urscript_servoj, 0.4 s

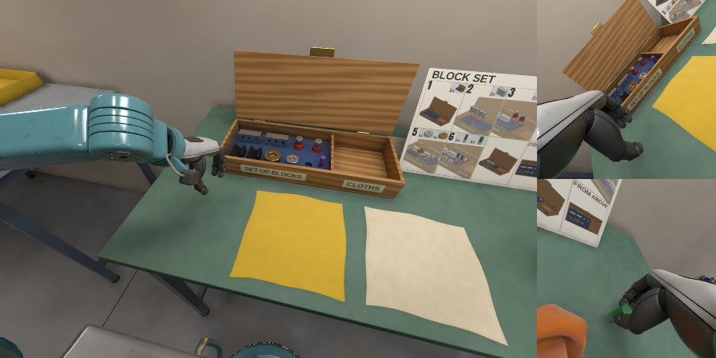R joints 78 83 -85 68 -113 44 -137, 472 -704 63, 3 -3 -100, 71 -70 4, 14, tips 15 34 124, 21 62 125, 4 63 125. L joints 88 64 -79 139 55 -78 66, 427 206 144, 0 0 -100, -98 18 0, 40, tips 15 -19 124, 21 -74 125, 4 -74 126. Torso joints 299. Base. Head 12 48. Camera 148 16 493, 66 14 -74, 21 -98 0
servoj([1.3600, 1.4522, -1.4759, 1.1910, -1.9762, 0.7650, -2.3887]) # right
rq_move(219) # right
set_thumb([0.015, 0.034, 0.124]) # right
set_index([0.021, 0.062, 0.125]) # right
set_middle([0.004, 0.063, 0.125]) # right
servoj([1.5375, 1.1171, -1.3843, 2.4189, 0.9679, -1.3661, 1.1475]) # left
rq_move(149) # left
set_thumb([0.015, -0.019, 0.124]) # left
set_index([0.021, -0.074, 0.125]) # left
set_middle([0.004, -0.074, 0.126]) # left
set_torso([0.299])
set_base([0.000, 0.000, 0.0000])
set_head([0.2111, 0.8356])

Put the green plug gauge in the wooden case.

servoj([1.4693, 1.4930, -1.3700, 1.2649, -1.9869, 0.9681, -2.4610]) # right
rq_move(255) # right
set_thumb([0.016, 0.048, 0.119]) # right
set_index([0.021, 0.052, 0.122]) # right
set_middle([0.004, 0.057, 0.123]) # right
